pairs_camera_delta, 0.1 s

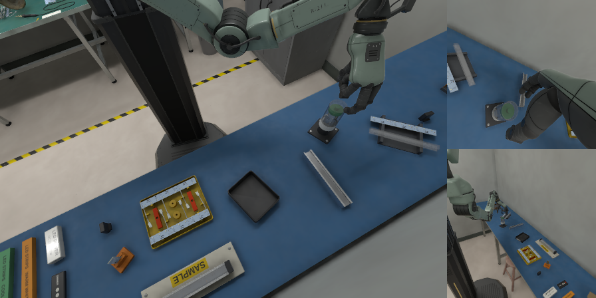R 364 -166 596, 1 32 95, 10 94 -32, 86, tips 20 3 149, 31 108 150, 8 109 150, -14 48 80. Camera 689, -9 -47 -88

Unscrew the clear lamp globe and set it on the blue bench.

position x=+0 y=+4 z=+5 rotation rx=+0.4 ry=+2.1 rz=+4.0 grip=-1 thumb thumb_x=+0 thumb_y=+0 thumb_z=+0 index index_x=+0 index_y=+0 index_z=+0 middle middle_x=+0 middle_y=+0 middle_z=+0 ring ring_x=+0 ring_y=+0 ring_z=+0
